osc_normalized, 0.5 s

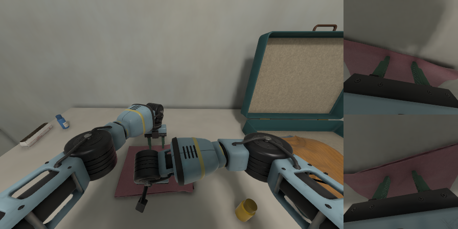R 441 67 27, 27 0 -96, -2 100 0, 59. L 627 83 22, -22 -1 -98, 9 -100 -1, 58. Base. Head 0 34. Camera 205 0 521, 83 0 -57, 0 -100 0

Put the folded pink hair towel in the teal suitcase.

[-0.001, 0.002, -0.049, 0.000, 0.000, 0.000, -0.07, 0.000, 0.000, -0.032, 0.000, 0.000, 0.000, -0.06, 0.000, 0.000, 0.000, 0.000, 0.000]
